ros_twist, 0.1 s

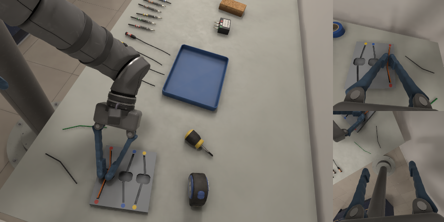R 473 136 229, 0 0 -100, 62 -79 0, 124. L 574 340 32, 67 -36 -66, -47 -88 0, 2. Camera 758 382 569, -50 23 -83, 26 96 10

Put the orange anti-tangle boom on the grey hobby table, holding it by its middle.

right_twist: {linear: {x: 0.000, y: 0.000, z: 0.000}, angular: {x: 0.00, y: 0.00, z: 0.00}}
right_gripper: {position: 0.124}
left_twist: {linear: {x: -0.001, y: 0.000, z: 0.005}, angular: {x: 0.00, y: 0.00, z: 0.00}}
left_gripper: {position: 0.002}
